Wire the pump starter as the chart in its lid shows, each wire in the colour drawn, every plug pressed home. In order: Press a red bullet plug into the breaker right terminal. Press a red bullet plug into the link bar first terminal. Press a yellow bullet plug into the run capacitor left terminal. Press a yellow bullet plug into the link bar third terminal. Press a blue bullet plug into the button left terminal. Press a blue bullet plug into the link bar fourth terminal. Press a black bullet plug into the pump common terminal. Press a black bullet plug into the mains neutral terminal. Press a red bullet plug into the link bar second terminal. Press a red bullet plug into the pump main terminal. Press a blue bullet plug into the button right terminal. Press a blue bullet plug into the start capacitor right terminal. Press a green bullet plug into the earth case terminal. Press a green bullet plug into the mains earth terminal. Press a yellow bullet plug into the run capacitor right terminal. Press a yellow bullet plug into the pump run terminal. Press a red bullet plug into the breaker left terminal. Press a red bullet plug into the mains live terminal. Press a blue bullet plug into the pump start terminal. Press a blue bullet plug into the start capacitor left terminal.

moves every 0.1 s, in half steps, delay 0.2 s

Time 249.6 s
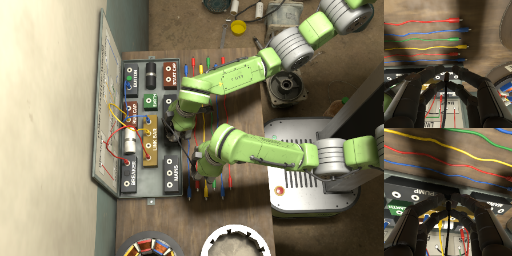C570 R480798353473596490529498404013t518486647i518514647m482511646r482493644e564749396 L500782319474596501496500400013t518514647i518486647m482487647r482505646e584756318

R507522504m500504501r500492503
R505510503503500496500m500505501r500490503
R504496503m500505502r500489504
R502468500500500502500r500495501 L495500503
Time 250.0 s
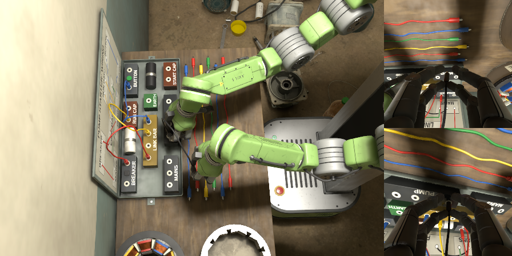C570 R480799354473596490529498404013t518486647i518514647m482513646r482490645e564750396 L499782319474597501496500400013t518514647i518486647m482487647r482505646e584756318

R518452504r500501500 L462510504
R537446510m500498500 L425524507
R559442521503500496500m500498499 L417534507
R575444530505496495500 L434540504
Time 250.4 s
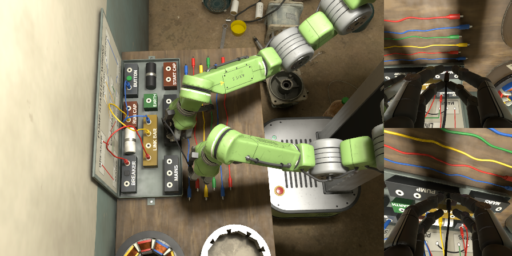C570 R483791354472596490529499404013t518486647i518514647m482516647r482484647e567749397 L491785320474597502496501400013t518514647i518486647m482487647r482505646e578755319

R579458541508486491500 L461534502498500502500
R572474554512474490500e537500526 L484520501
R555492567515462489500e529500529 L498508502
R541506576517454489500
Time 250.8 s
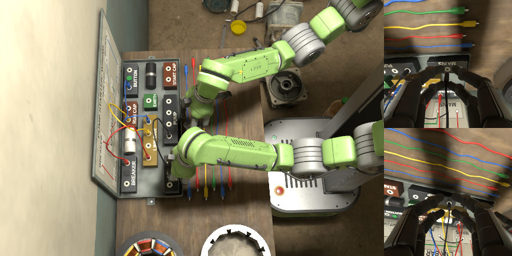C570 R497783361476597492535501406013t518486647i518514647m482514646r482485647e576750402 L481792321475597501496500400013t518514647i518486647m482487647r482505646e571755319

R532514580517448487500
R532516580517446485500
R530514580517446487500
R531514578517446487500
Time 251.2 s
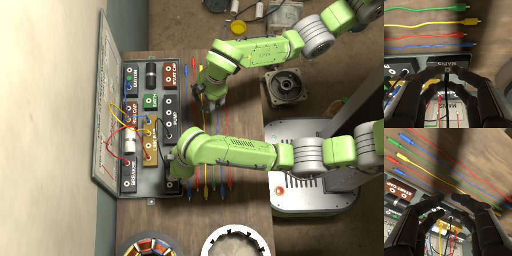C570 R506784379487599497568507427013t518486647i518514647m482514646r482485647e581748408 L481792321474597501496500400013t518514647i518486647m482487647r482505646e571755319

R531514576517446487500
R531514574517446489500
R529514574517448489500
R529514574519448490500
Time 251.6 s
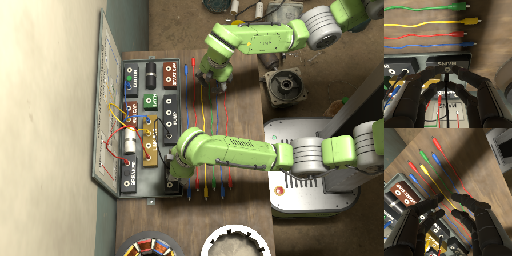C570 R512787393494600504589507456013t518486647i518514647m482514646r482485647e587745412 L481792321474597501496500400013t518514647i518486647m482487647r482505646e571755319

R528514571519446490500
R527514565517450489500
R518508541510468492500
R509502516
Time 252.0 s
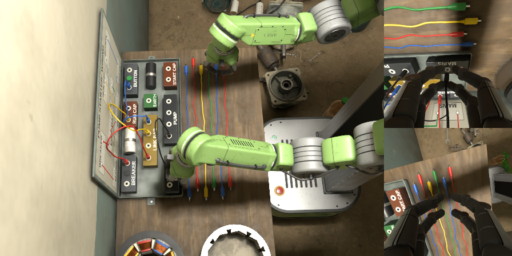C570 R517790408498599514600503493013t518486647i518514647m482514646r482485647e593743415 L481792321474597501496500400013t518514647i518486647m482487647r482505646e571755319

hold
hold
hold
hold
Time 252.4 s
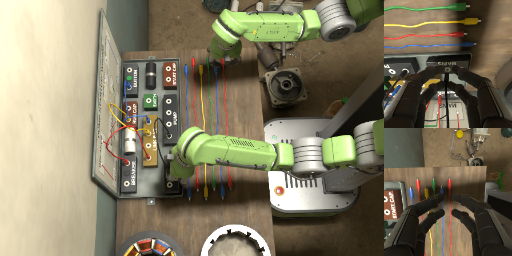C570 R519791412499598517600500503013t518486647i518514647m482514646r482485647e594742415 L481792321474597501496499400013t518514647i518486647m482487647r482505646e571755319

L502498500
R500500498
hold
hold
hold
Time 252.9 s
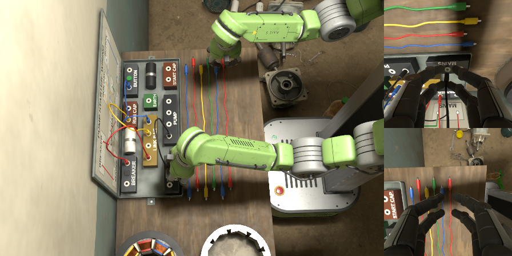C570 R519791412500598517600500503013t518486647i518514647m482514646r482485647e594742415 L481792321474597501496499400013t518514647i518486647m482487647r482505646e571755319

L502502498502500500500
L503506496504500501500
L503510496
L502512498
L502512500
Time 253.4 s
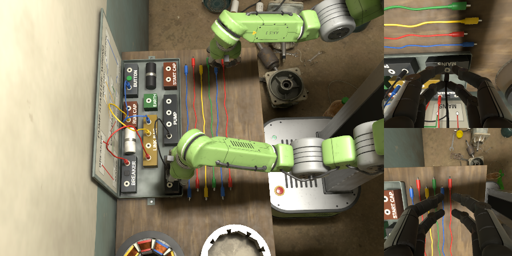C570 R519791412499598517600500503013t518486647i518514647m482514646r482485647e594742415 L481794320474597502496501400013t518514647i518486647m482487647r482505646e571755319

L502510500
L504514501
L506516499
hold
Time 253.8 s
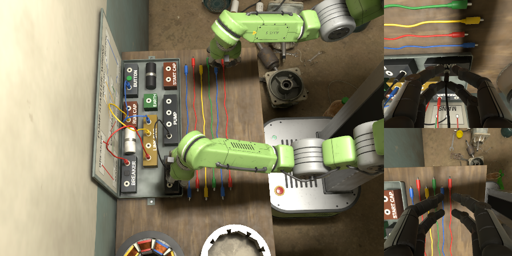C570 R519791412499598517600500503013t518486647i518514647m482514646r482485647e594742415 L481796320473596502496501400013t518514647i518486647m482488647r482505646e572756319

hold
hold
L504520499
L506528499
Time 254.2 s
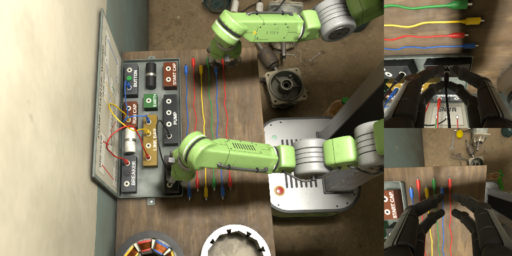C570 R519791412499598517600500503013t518486647i518514647m482514646r482485647e594742415 L481796320473596502496501400013t518514647i518486647m482488647r482505645e572756318

L508534500
L511538498
L508532500
hold
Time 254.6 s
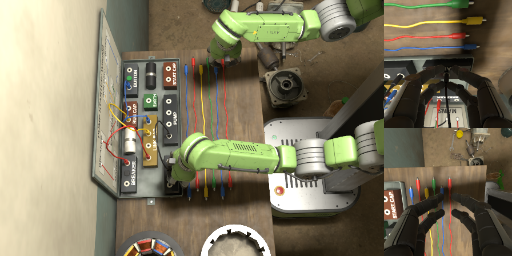C570 R519791412499599517600500503013t518486647i518514647m482514646r482485647e594742415 L481798320471596502496501400013t518514647i518486647m482488646r482505645e573757318

hold
R498500498 L506518499499500494500m500498501r500511503
L506508499501500496500m500497501r500513503
L504494499500500498500r500513503
R500498498 L502468498500500502500m500499500r500505501
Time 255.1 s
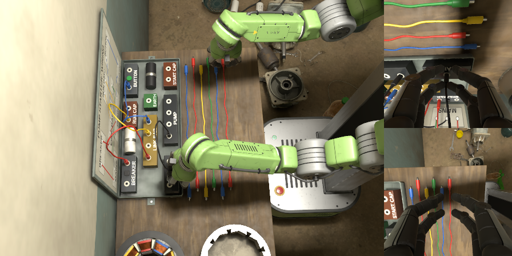C570 R519791412499598517600500503013t518486647i518514647m482514646r482485647e594743415 L482799320472596503496502400013t518514647i518486647m482485647r482512647e574758318

L518450500r500499500
L539444500m500501500r500497499
L564442499499502496500
L580444498495504493500m500501500
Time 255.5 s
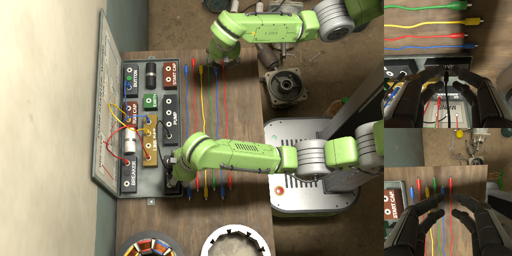C570 R519791412500598517600500503013t518486647i518514647m482514646r482485647e594742415 L485791320471596503496501400013t518514647i518486647m482484647r482516647e576757318

L576458498490514488500r500499500
L562476497485524483500
L546492495478532477500
L535504497475538474500
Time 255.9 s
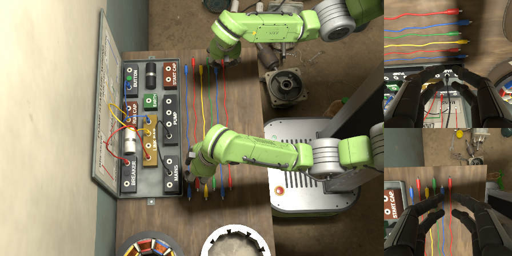C570 R519791412499598517600500503013t518486647i518514647m482514646r482485647e594742415 L499782319476597500489497401013t518514647i518486647m482485647r482515647e583754319

L531510498473542472500
L529510498473542472500
L529510498475542474500
L529510498475544474500
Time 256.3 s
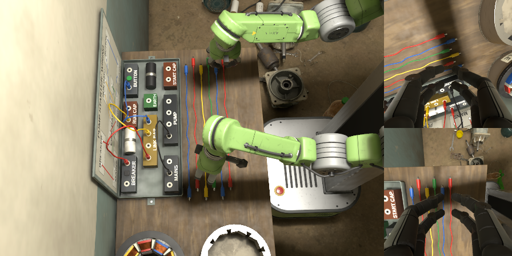C570 R519791412500598517600500503013t518486647i518514647m482514646r482485647e594742415 L506783318492599486461484409013t518514647i518486647m482485647r482514647e583747321

L529510500475544474500
L527510499475542474500
L524512501474542476500
L526514501474542476500
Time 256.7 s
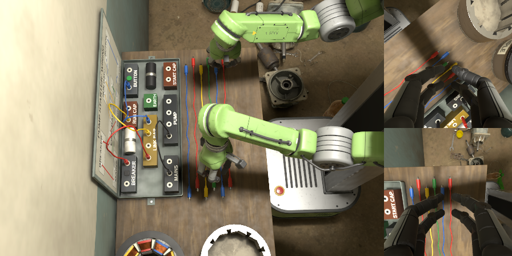C570 R519791412499598517600500503013t518486647i518514647m482514646r482485647e594742415 L512785317504595469432480430013t518514647i518486647m482485647r482514647e584742323

L526522501475542474500
L526532501473542474500
L528542504474542476500
L527548506474542476500
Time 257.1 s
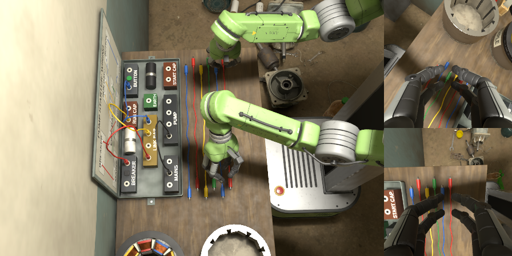C570 R519791412499598517600500503013t518486647i518514647m482514646r482485647e594742415 L518790317508585447409485462013t518514647i518486647m482485647r482514647e586741325

L525552505474542476500
L526550503476540477500
L518530502487526485500
hold
